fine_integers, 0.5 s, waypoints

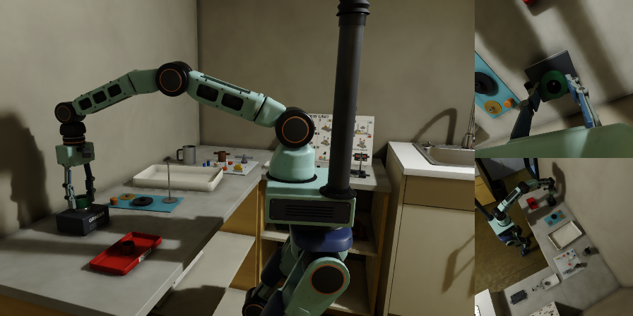R 701 0 101, 0 0 -100, 35 94 0, 56. Camera 81 944 494, 11 -96 -24, -99 -12 1
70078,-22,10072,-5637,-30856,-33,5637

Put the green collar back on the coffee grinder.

69971,19,9649,-21947,-22403,70,4168
